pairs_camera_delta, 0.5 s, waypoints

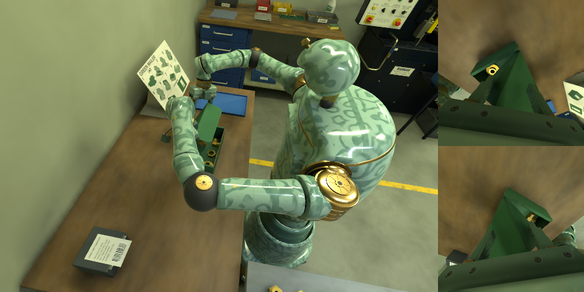R -81 -156 992, -12 83 55, 85 -20 49, 70. L -121 -17 864, 0 47 88, -57 -73 38, 70. Base. Camera 1609, 7 -67 -74

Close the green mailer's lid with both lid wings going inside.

R: position x=+22 y=+23 z=+18 rotation rx=-0.3 ry=+0.2 rz=-0.1 grip=-1 | L: position x=+22 y=+22 z=+19 rotation rx=+0.2 ry=+0.2 rz=-0.3 grip=-1
